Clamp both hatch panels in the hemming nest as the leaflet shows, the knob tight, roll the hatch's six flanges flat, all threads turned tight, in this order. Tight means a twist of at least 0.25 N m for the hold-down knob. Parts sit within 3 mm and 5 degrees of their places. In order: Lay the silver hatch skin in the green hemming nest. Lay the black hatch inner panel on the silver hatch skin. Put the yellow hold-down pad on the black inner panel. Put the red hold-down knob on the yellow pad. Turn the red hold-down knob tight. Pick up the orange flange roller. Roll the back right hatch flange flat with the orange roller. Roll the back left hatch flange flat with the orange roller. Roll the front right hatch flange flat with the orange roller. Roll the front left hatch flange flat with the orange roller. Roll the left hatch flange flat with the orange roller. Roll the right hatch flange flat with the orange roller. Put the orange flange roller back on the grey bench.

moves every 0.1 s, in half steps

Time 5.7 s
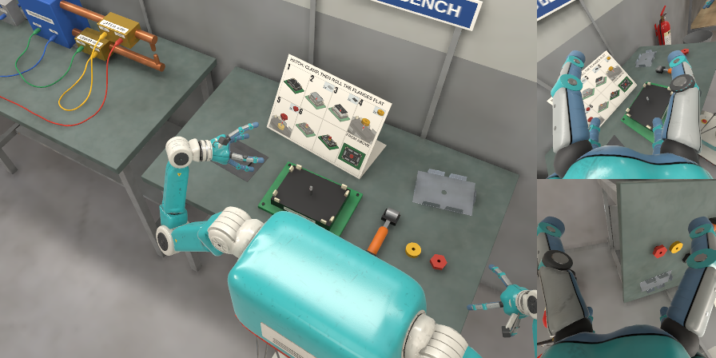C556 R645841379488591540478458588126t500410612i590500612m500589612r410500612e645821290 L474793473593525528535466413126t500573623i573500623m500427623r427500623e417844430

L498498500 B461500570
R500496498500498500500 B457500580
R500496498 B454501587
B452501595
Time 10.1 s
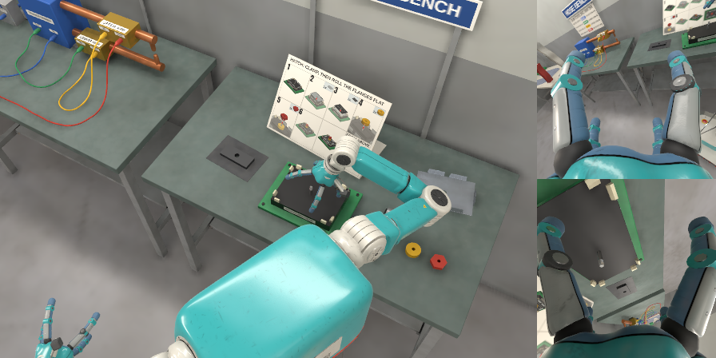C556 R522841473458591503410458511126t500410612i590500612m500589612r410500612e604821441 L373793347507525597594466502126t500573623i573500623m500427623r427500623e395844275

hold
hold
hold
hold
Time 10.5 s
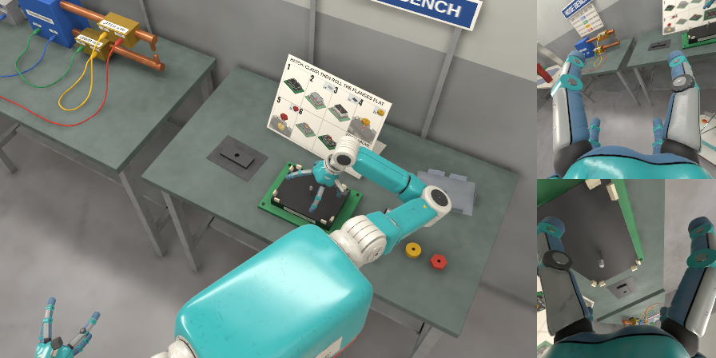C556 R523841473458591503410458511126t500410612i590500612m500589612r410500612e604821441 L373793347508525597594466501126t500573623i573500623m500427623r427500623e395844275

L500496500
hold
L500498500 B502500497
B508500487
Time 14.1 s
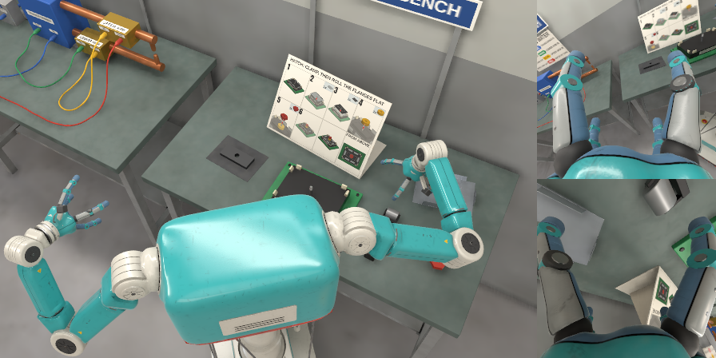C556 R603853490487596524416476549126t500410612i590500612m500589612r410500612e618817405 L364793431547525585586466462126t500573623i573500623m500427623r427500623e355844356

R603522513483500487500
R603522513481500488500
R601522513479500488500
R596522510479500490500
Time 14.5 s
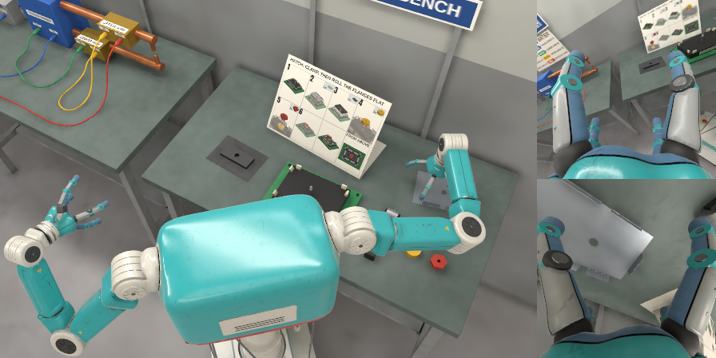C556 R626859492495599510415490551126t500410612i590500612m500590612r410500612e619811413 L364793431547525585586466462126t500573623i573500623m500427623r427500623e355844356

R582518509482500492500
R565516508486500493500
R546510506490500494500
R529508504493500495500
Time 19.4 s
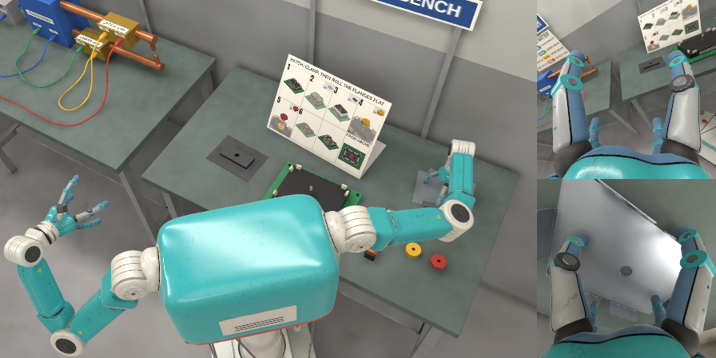C556 R640877493500600500415500553122t500432623i579500618m500568623r423500619e615816426 L364793431547525585586466462126t500573623i573500623m500427623r427500623e355844356

Ri457500508r537500508
Ri455500508r539500507
Ri453500507r541500507
Ri451500507r543500507
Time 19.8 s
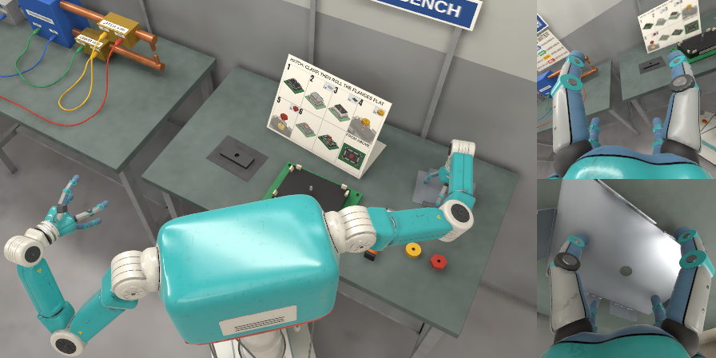C556 R640877493500600499415500553122t500432623i578500619m500568623r423500619e615816426 L364793431547525585586466462126t500573623i573500623m500427623r427500623e355844356

Ri449500507r545500507
Rr547500507
Ri449500506r549500507
R500496500i448500506r550500506
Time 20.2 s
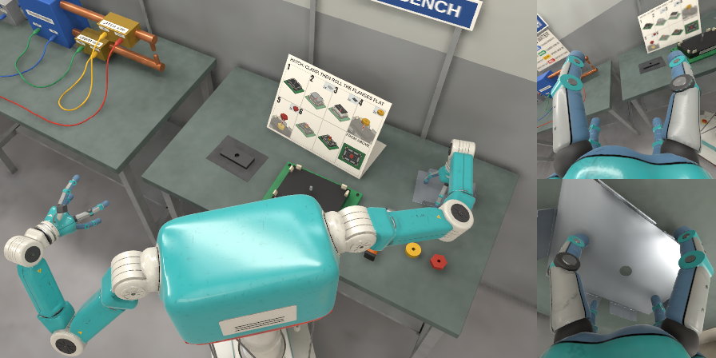C556 R640877493500600499415500553122t500432623i578500619m500568623r423500619e615816426 L364793431547525585586466462126t500573623i573500623m500427623r427500623e355844356

R500490500
R500480500502502500500r551500506
R493464497504502499500i448500505
R483452496508502498500r551500505
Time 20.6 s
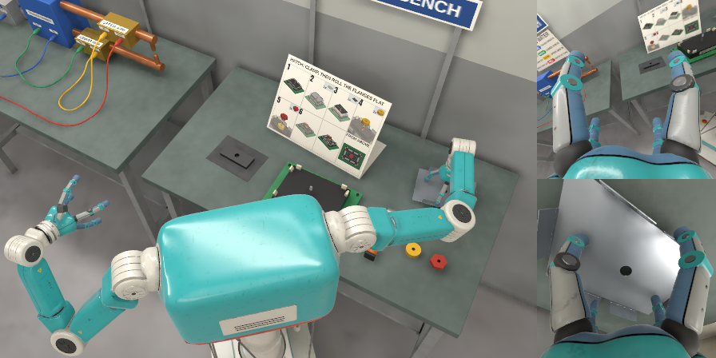C556 R639873493500600501415500553122t500432623i578500619m500568623r423500619e616814424 L364793431547525585586466462126t500573623i573500623m500427623r427500623e355844357

R468440495516502499500
R452432494522502499500r551500505
R432426490528504498500
R420428489531506500500e505506429
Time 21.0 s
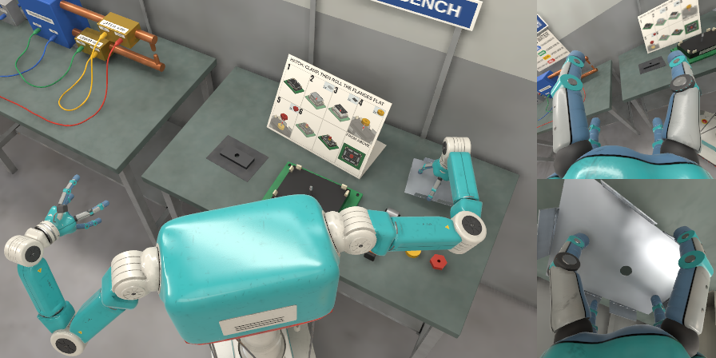C556 R629860492502599516416493554122t500432623i578500619m500568623r423500619e620810411 L364793431547525585586466462126t500573623i573500623m500427623r427500623e355844357

R412430488531506502500
R406436490527504502500
R400446491518504506500
R396456492506504511500
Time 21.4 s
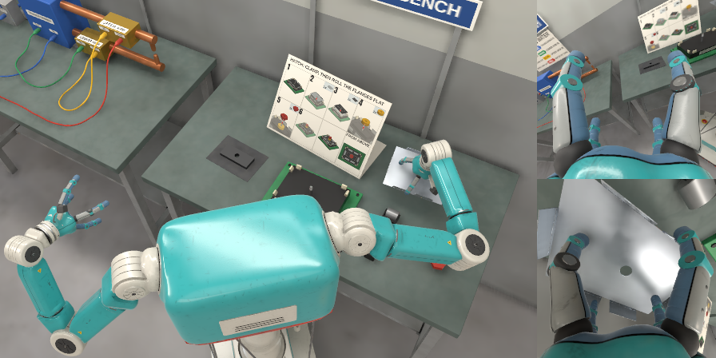C556 R611848490502594534418482554122t500432623i578500619m500568623r423500619e619813402 L364793431547525585586466462126t500573623i573500623m500427623r427500623e354844357

R394466492497502515500r551500505
R390472493492502518500
R388476491488502519500
R388476491486500519500
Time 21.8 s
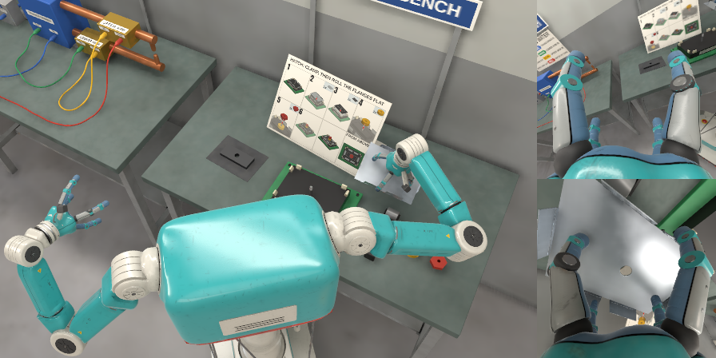C556 R584842488491595530423474558122t500432623i578500619m500568623r423500619e619812410 L364793431547525585586466462126t500573623i573500623m500427623r427500623e354844357

R388476491484500520500
R388480493483502518500
R388486491484502514500
R388494491485502505500
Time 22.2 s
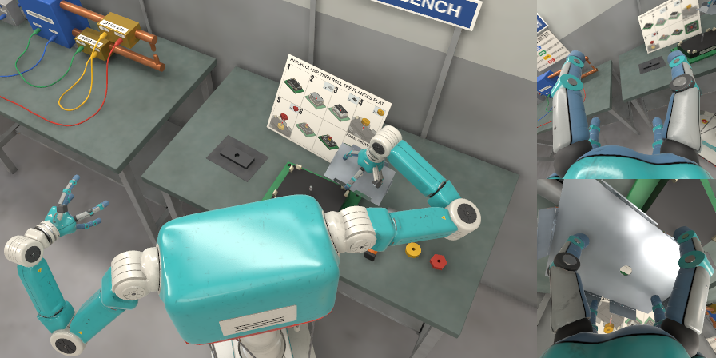C556 R559839486480596518427473563122t500432623i578500619m500568623r423500619e617809425 L364793431547525585586466463126t500573623i573500623m500427623r427500623e354844356

R388504491485504497500e460504607
R390516493486504491500e437528616
R392526492484504483500e420532622
R402532492485504479500e416508614
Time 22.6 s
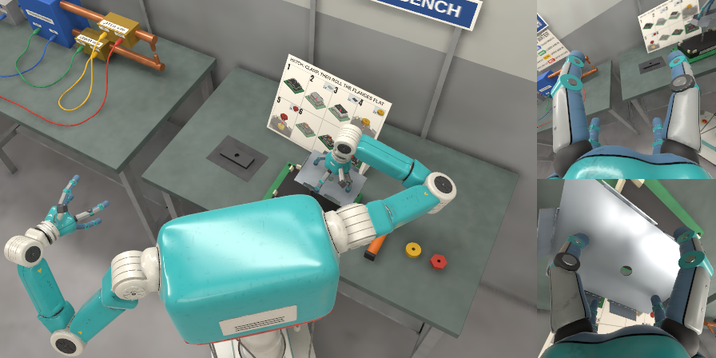C556 R536843484487599507428486568122t500432623i578500619m500568623r423500619e604813450 L364794431547525585586466463126t500573623i573500623m500427623r427500623e354844356

R419528493490502480500e428492591
R440524495493502485500e441486566
R462516496494502491500e462490541
R479508496e480492521
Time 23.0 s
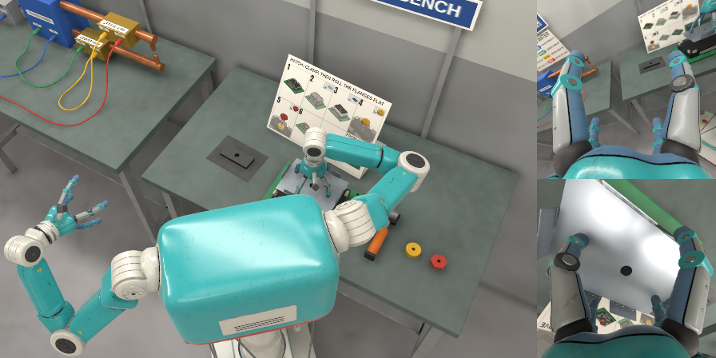C556 R523850483500600501429499570122t500432623i578500619m500568623r423500619e591811466 L364794431547525585586466463126t500573623i573500623m500427623r427500623e354844356

R491504498e495490507
R498500498500500500500e501488504
hold
hold
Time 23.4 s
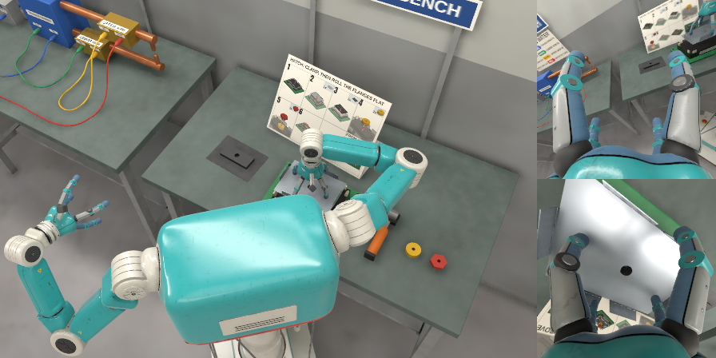C556 R522851482500600500429500570122t500432623i578500619m500568623r424500619e590809467 L364794431547525585586466462126t500573623i573500623m500427623r427500623e354844357

hold
hold
hold
hold
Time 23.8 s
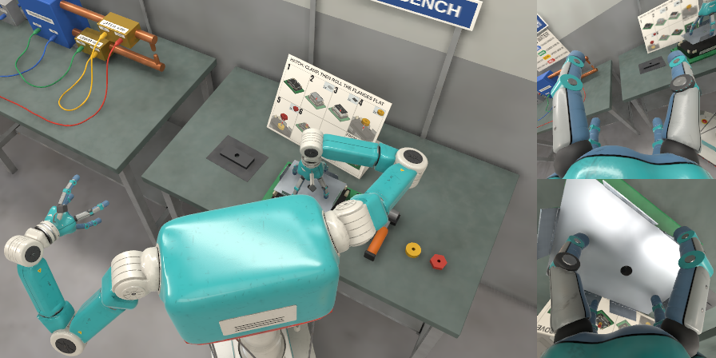C556 R522851483500600500429500570122t500432623i578500619m500568623r424500619e590809467 L364794431547525585586466462126t500573623i573500623m500427623r427500623e354844357

hold
hold
hold
hold
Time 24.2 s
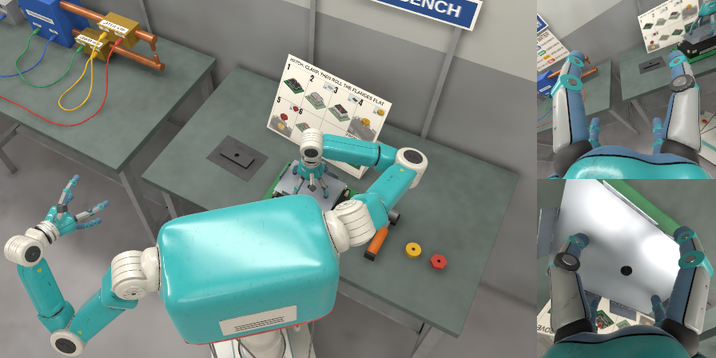C556 R522851483500600500429500570122t500432623i578500619m500568623r424500620e590809467 L364794431547525585586466462126t500573623i573500623m500427623r427500623e354844357

hold
hold
hold
hold
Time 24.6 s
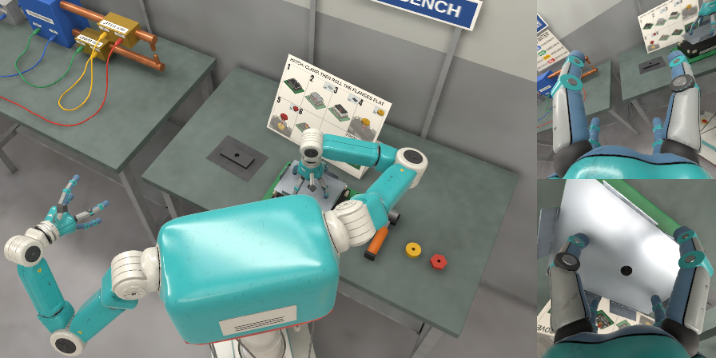C556 R522851483500600500429500570122t500432623i578500619m500568623r424500620e590809467 L364794431547525585586466462126t500573623i573500623m500427623r427500623e354844357

hold
R502496500
R502496502500498500500
R503498503498496502500
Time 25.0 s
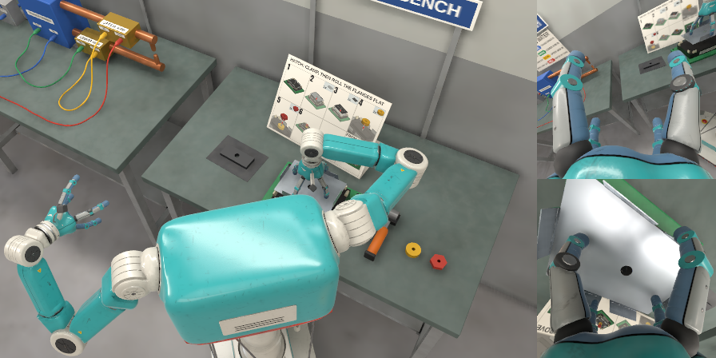C556 R522851483500600500429500570122t500432623i578500619m500568623r424500620e591809467 L364794431547525585586466462126t500573623i573500623m500427623r427500623e354844357

R504498507498496502500
R506500507498496502500
R505502505498496502500
R503502503
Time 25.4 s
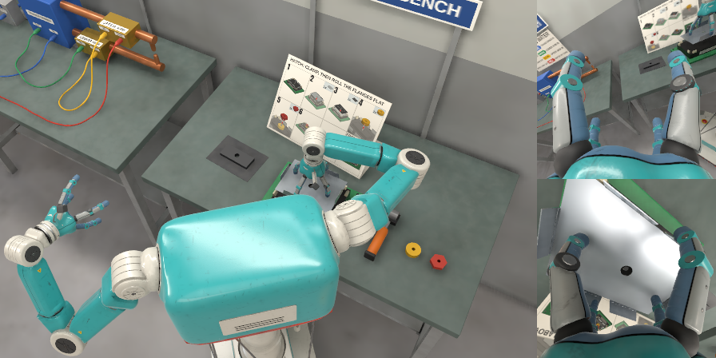C556 R523852484498600499426500568122t500432623i578500619m500568623r424500620e592809466 L364794431547525585586466462126t500573623i573500623m500427623r427500623e354844357

R500504502
R500506500
R500506498
R500506498
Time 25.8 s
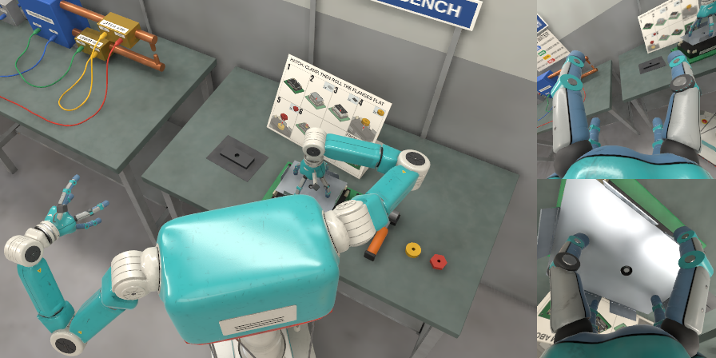C556 R523854485498600498426500567122t500432623i578500619m500568623r424500620e592810465 L364794431547525585586466462126t500573623i573500623m500427623r427500623e354844357

R500508498
R500508500
R502508500
R502506498
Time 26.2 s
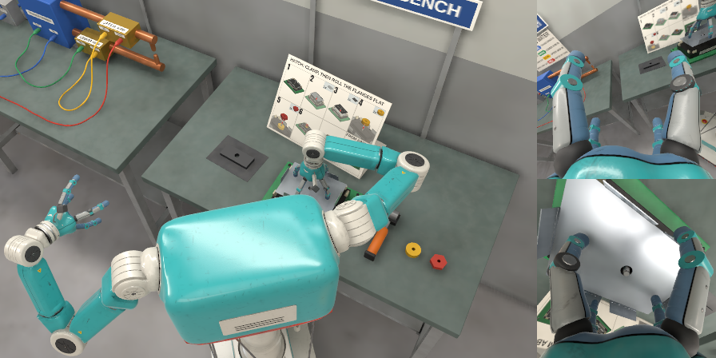C556 R523856485498600498426500567122t500432623i578500619m500568623r424500620e592811465 L364794431547525585586466462126t500573623i573500623m500427623r427500623e354844357

R500506498
R500506498
R500508500
R500508500
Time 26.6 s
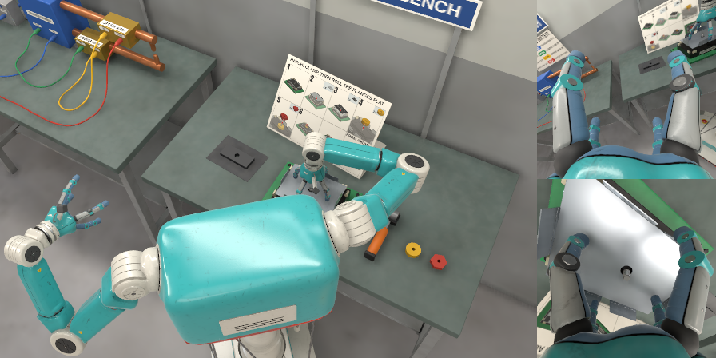C556 R523859485498600499426500567122t500432623i578500619m500568623r424500620e592813464 L364794431547525585586466462126t500573623i573500623m500427623r427500623e354844357

R500506498
R500506498
R500506498
R500508500
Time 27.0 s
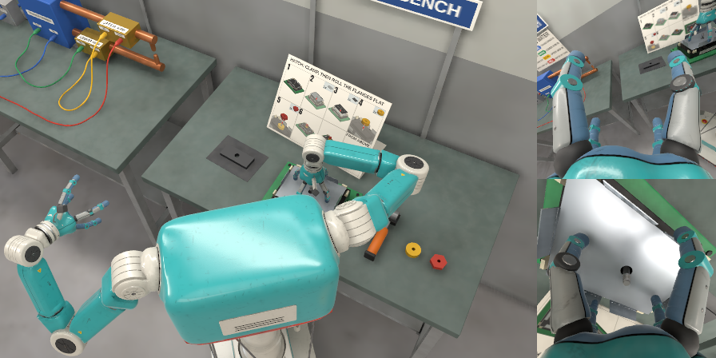C556 R523861485498600499426500567122t500432623i578500619m500568623r424500620e592814464 L364794431547525585586466462126t500573623i573500623m500427623r427500623e354844357

R500508500
R500508498
R500506498
R500506500
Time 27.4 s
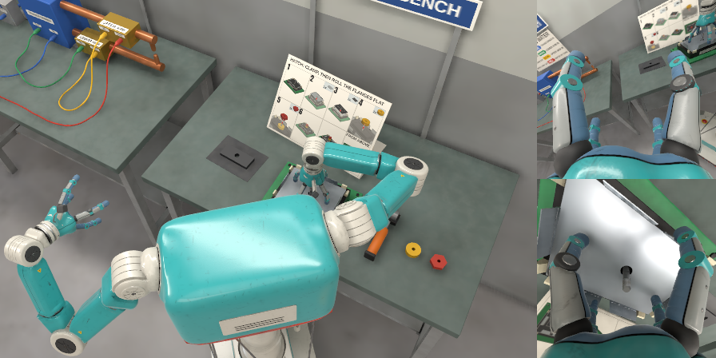C556 R523864485498600499426500567122t500432623i578500619m500568623r424500620e592815463 L364794431547525585586466462126t500573623i573500623m500427623r427500623e354844357

R500506500
R500506498
R500504498
R502504498
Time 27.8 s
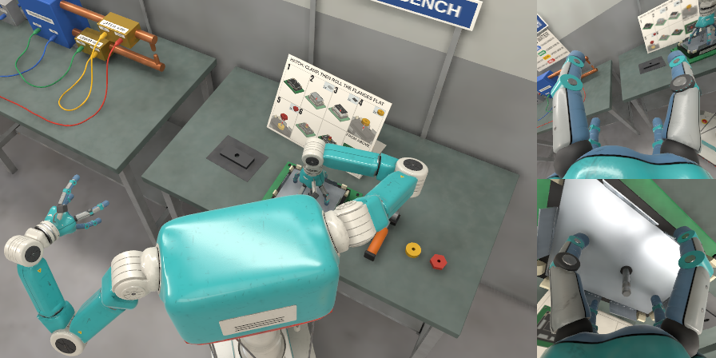C556 R523865485498600498426499567122t500432623i578500619m500568623r424500620e592816463 L364793431547525585586466462126t500573623i573500623m500427623r427500623e354844357

R500496498
hold
hold
hold
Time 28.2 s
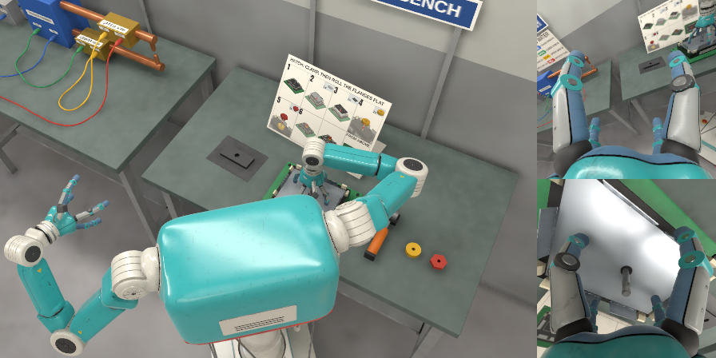C556 R523865485498600498426500567122t500432623i578500619m500568623r424500620e592816463 L364794431547525585586466462126t500573623i573500623m500427623r427500623e354844357

hold
R502498500
hold
hold
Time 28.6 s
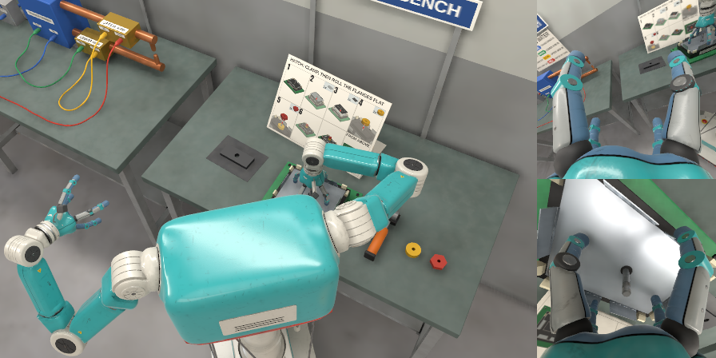C556 R523865485498600498426500567122t500432623i578500619m500568623r424500620e592816463 L364794431547525585586466462126t500573623i573500623m500427623r427500623e354844357

Rt500493499i456500509m500508498r542500509
Rt500483493i467500509m500517493r531500508
Rt500478487i478500507m500523487r520500506
Rt500483489i480500506m500517489r516500505
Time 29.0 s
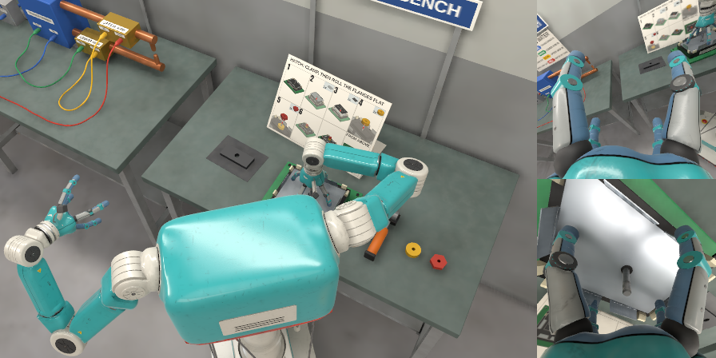C556 R523865485498600498426500567126t500421620i579500619m500578620r424500620e592816463 L364794431547525585586466462126t500573623i573500623m500427623r427500623e354844357

Ri483500506r513500504
Ri485500506r510500504
Ri488500505m500502499r507500503
Ri491500504r504500502
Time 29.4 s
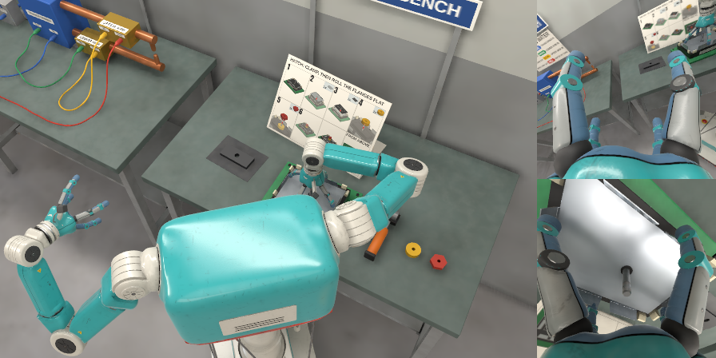C556 R523865485498600498426500567126t500408610i579500619m500590611r422500619e592816463 L364794431547525585586466462126t500573623i573500623m500427623r427500623e354844357

Ri493500502r502500500
Ri496500501r499500499
Ri499500500r497500498
Ri502500499r495500497
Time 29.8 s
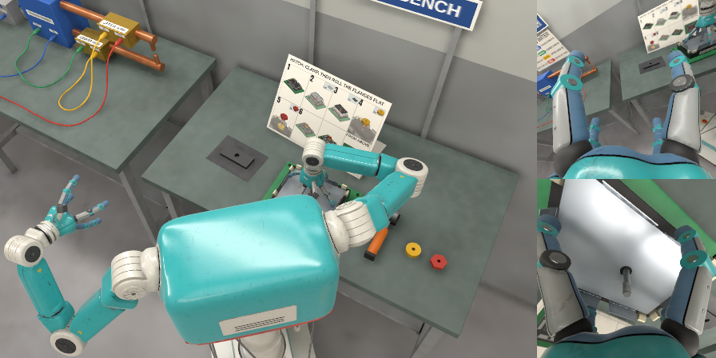C556 R523866485498600498426500567126t500408610i579500618m500592611r419500618e592816463 L364794431547525585586466462126t500573623i573500623m500427623r427500623e354844357

Ri505500498r494500496 L500500500498500502500t500495500i495500500m500505500r505500500
R500492500i507500497r492500495 L501506504495502507500
R500484500i509500495r492500495 L504512507488504513500t500495500i495500500m500505500r505500500
R500472500i508500494 L503524514480506523500t500496500i496500500m500504500r504500500
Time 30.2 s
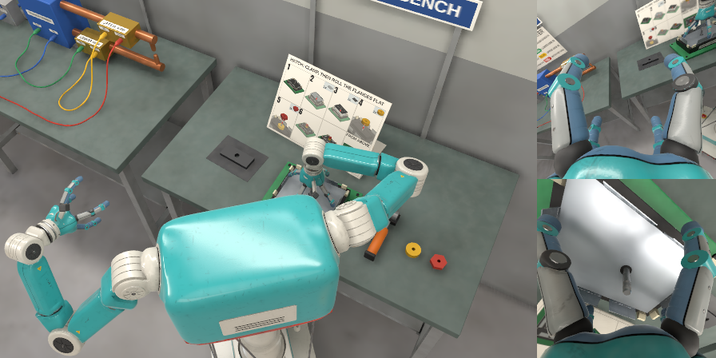C556 R523864485498600499426500567126t500408610i586500615m500592611r412500613e592815463 L365795432547531583587469462122t500568623i568500623m500432623r432500623e353842356

R504462499 L504536520472508533500t500498501i496500501m500504501r504500501
R515452505504500499500i504500497r498500499 L508550527466512542500t500491502i484500503m500516503r516500503
R531446510508500498500 L510560535461518547500t500499501i496500501m500504501r504500501
R548444516512500499500 L511570541460524550500t500493501i488500501m500512501r512500501
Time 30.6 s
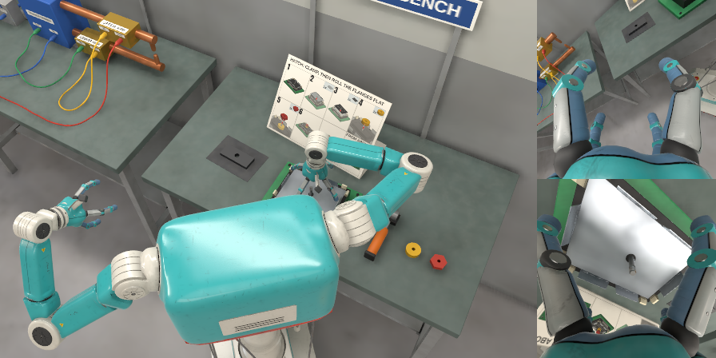C556 R526855486499600502426498567126t500408610i592500611m500592611r408500611e595809463 L366807438540562567590485459105t500561625i558500625m500442625r442500625e343830358

R566448523518500498500 L509574541461528547500t500504498i506500498m500494498r494500498
R584454529522500499500 L510568535468526540500t500503498i507500498m500493498r493500498
R593456531526500498500 L508558529476524530500i509500498m500491498r491500498
R599458532528500498500 L505542522482518522500
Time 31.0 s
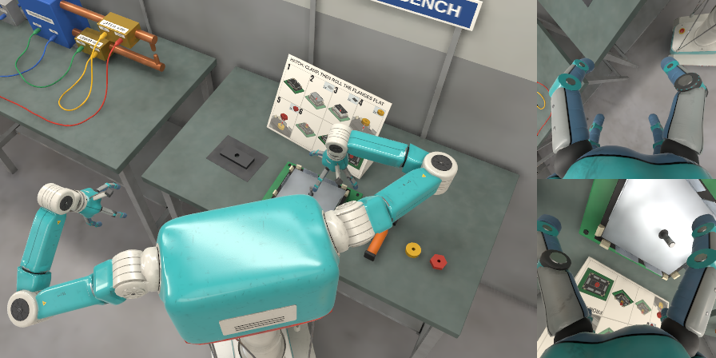C556 R543845492500598518426488566126t500408610i592500611m500592611r408500611e608796452 L368823446529586541583499444113t500564623i562500624m500438624r438500624e334817367

R599458532528500498500 L503526514488512513500
R601460533528502498500 L501510506495506505500
R601460533528502498500
R597460532526500498500
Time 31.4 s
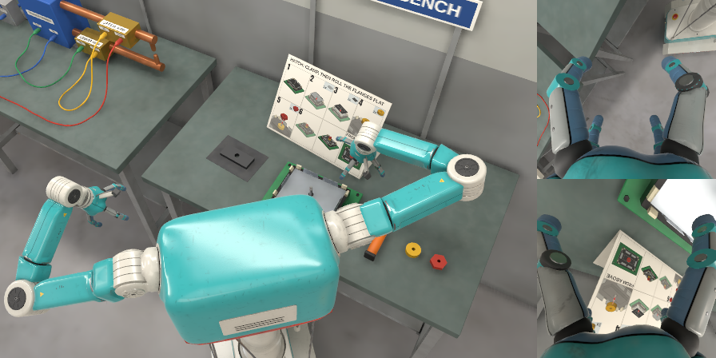C556 R565836500501592539426475562126t500408610i592500611m500592611r408500611e616772432 L368827448525590535579501439115t500565623i564500623m500436623r436500623e333814370

R591462532526500498500
R582466527524500499500e466396456
R566470523518500498500
R546478515512500499500
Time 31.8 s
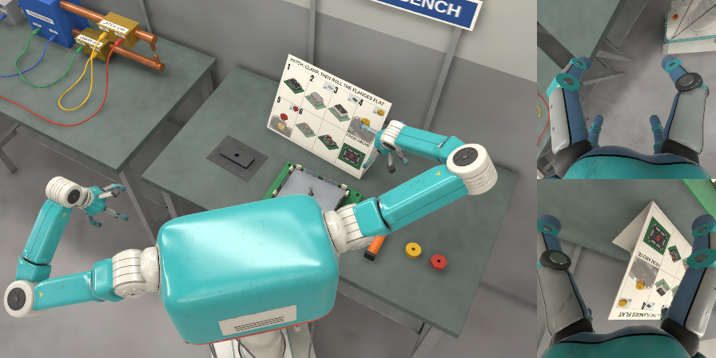C556 R582829507503584554425466557126t500408610i592500611m500592611r408500611e611749422 L368827448526590535579501439115t500565623i564500623m500436623r436500623e333814370

R530486508508500500500
R513492503
hold
hold
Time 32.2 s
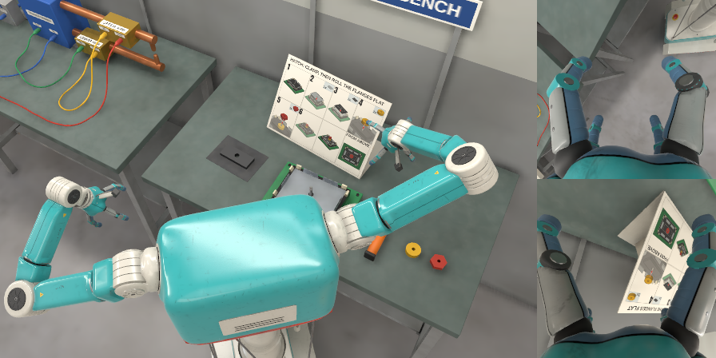C556 R586827508503582557425464556126t500408610i592500611m500592611r408500611e609747421 L368827448526590535579501439115t500565623i564500623m500436623r436500623e333814370

hold
R500496500
hold
L502494500
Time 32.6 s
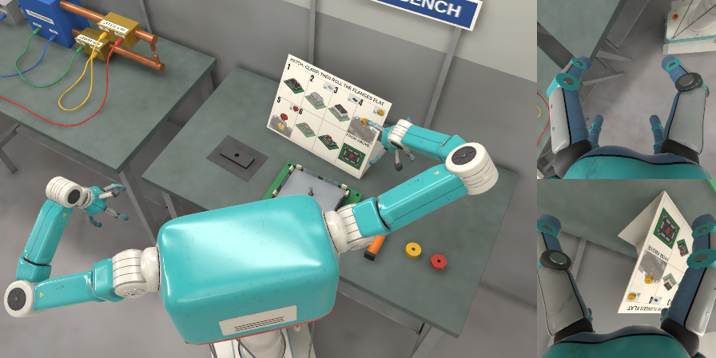C556 R586827508503582557425464556126t500408610i592500611m500592611r408500611e609747421 L368827448526590535579501439115t500565623i564500623m500436623r436500623e333814370

hold
L500494498
L500496498
hold
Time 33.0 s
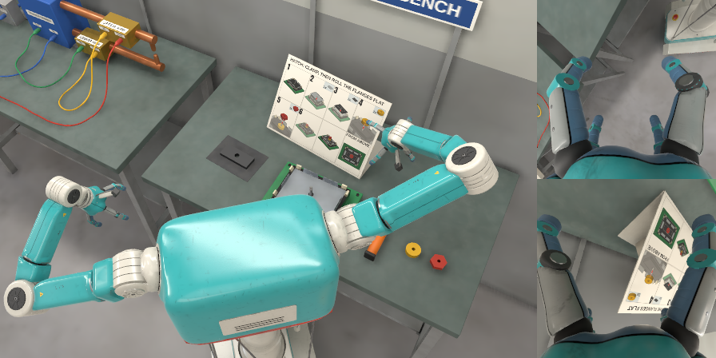C556 R586827508503582557425464556126t500408610i592500611m500592611r408500611e609747421 L368827448526590535579501439115t500565623i564500623m500436623r436500623e333814370

hold
B500500497
B501500489
B503500475
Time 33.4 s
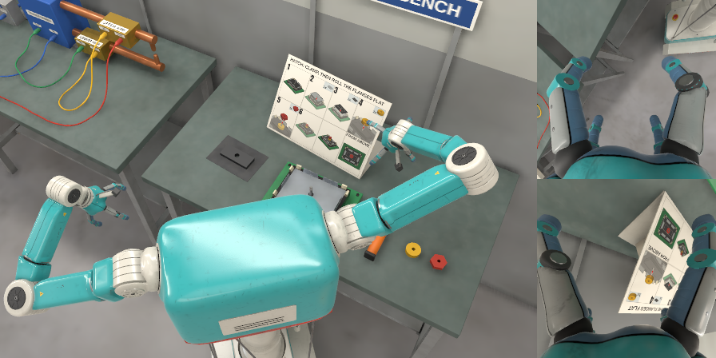C556 R587827508503582557425464556126t500408610i592500611m500592611r408500611e610747420 L368827448526590535579501439115t500565623i564500623m500436623r436500623e333814372

R502498498 B504500462
L502496502 B505499452
R502498498 B507498443
L500498502 B508497436
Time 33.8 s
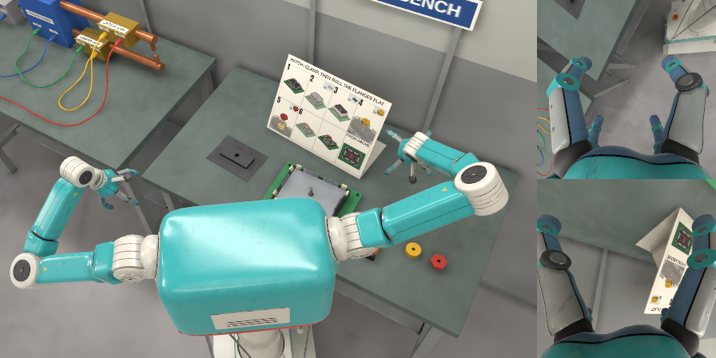C556 R602827494511582556434464566126t500408610i592500611m500592611r408500611e612747404 L377827465530590531570501429115t500565623i564500623m500436623r436500623e331814393

B508496430
B509495426
R502496498 B510493426
R502496500500502500500 B510491430
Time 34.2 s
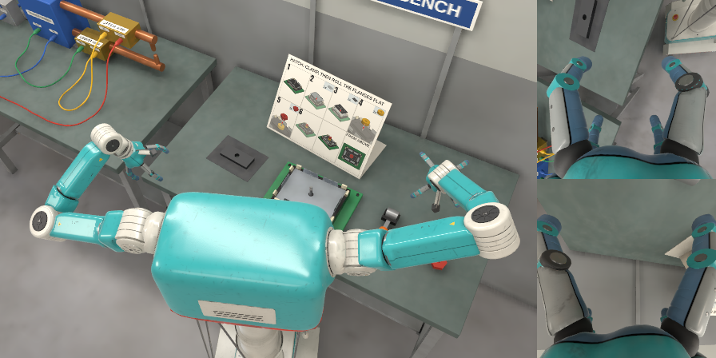C556 R622827466523582552451464579126t500408610i592500611m500592611r408500611e611746377 L396827490537590523552501414115t500565623i564500623m500436623r436500623e335814431

B509490433
R498496500 B508489438
B506487445
B504485451
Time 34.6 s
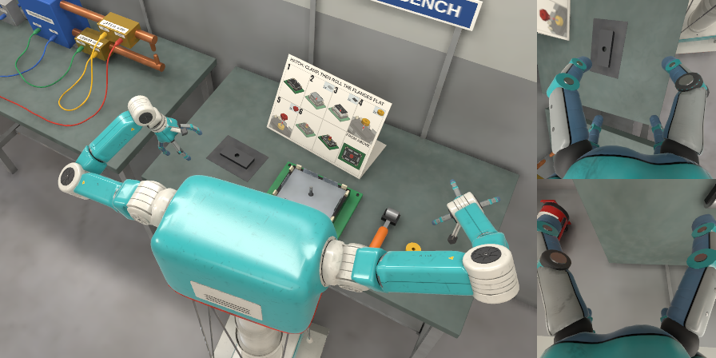C556 R633827441533582546468464587126t500408610i592500611m500592611r408500611e604746353 L417827508540590515534501406115t500565623i564500623m500436623r436500623e347814466

B503483456
B502481464
R500498502 B501480475
L500496498 B499479484
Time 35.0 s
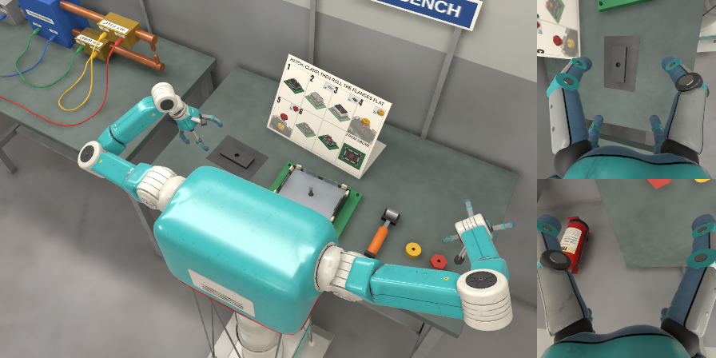C556 R638827422539582541480464591126t500408610i592500611m500592611r408500611e598747341 L433827519542590510520501402115t500565623i564500623m500436623r436500623e356814483

B498479492
L497496495
hold
R500498500500498500500
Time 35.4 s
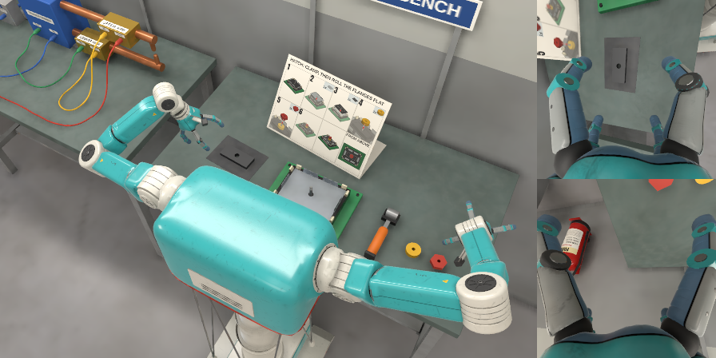C556 R638827421540582541481464591126t500408610i592500611m500592611r408500611e598747340 L434827518542590509520501402115t500565623i564500623m500436623r436500623e356814483

hold
L498496498
hold
hold
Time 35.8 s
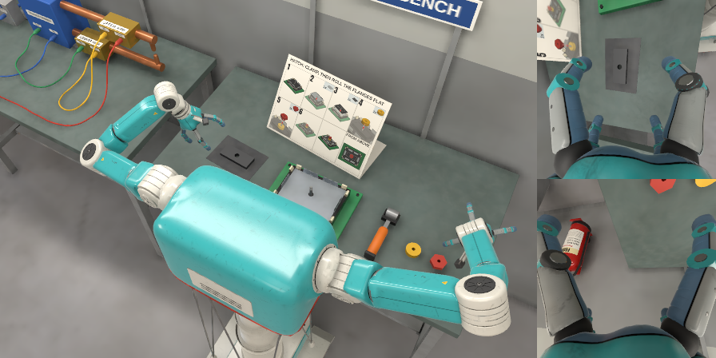C556 R638827419540582541481464591126t500408610i592500611m500592611r408500611e597747339 L434827519542590509519501402115t500565623i564500623m500436623r436500623e357814484

hold
L508506507499500504500 B500500500
L517514511498500509500
L529526518497500517500
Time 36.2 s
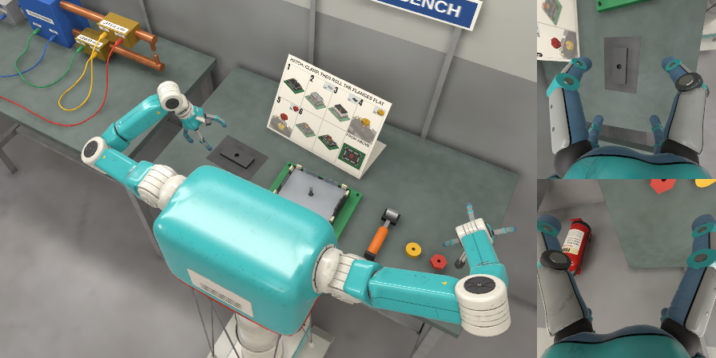C556 R638827419540582541481464591126t500408610i592500611m500592611r408500611e597747339 L435828520540591508519501402115t500565623i564500623m500436623r436500623e358813487

L538540527497500523500
L548558533496500528500
L557572535494500530500e575506564
L554580533494500530500e580508557
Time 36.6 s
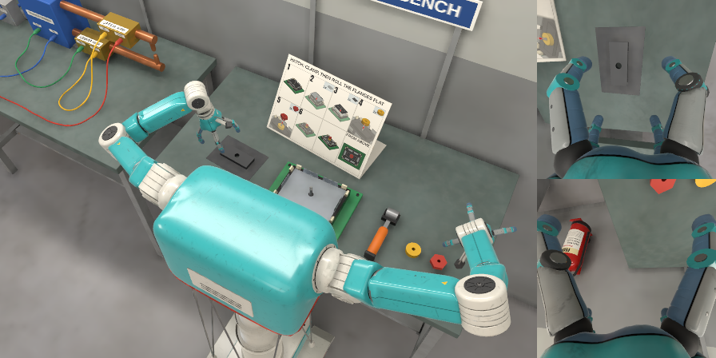C556 R638827419540582541481464591126t500408610i592500611m500592611r408500611e597747339 L446842527521598504519500402115t500565623i564500623m500436623r436500623e371812500

L548582531496502528500
L540574524497502523500
L531562520497500517500
L521546514498500511500
